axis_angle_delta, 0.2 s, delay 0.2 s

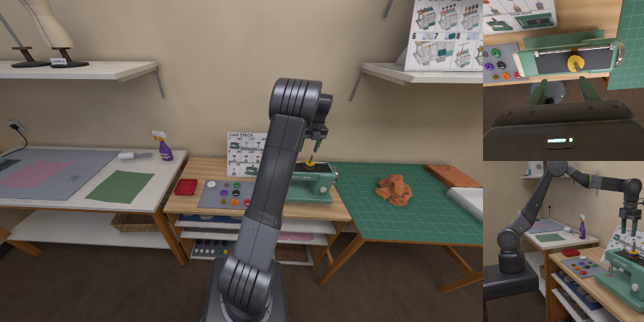R 600 -278 333, 0 0 -100, 1 -100 0, 63. Base. Camera -82 4 776, 79 5 -62, 7 -100 0

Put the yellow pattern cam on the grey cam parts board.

position: 1.1 -3.4 -1.0; rotation: -0.93 -0.35 0.04 0.3
base: 0.0 0.0 0.0
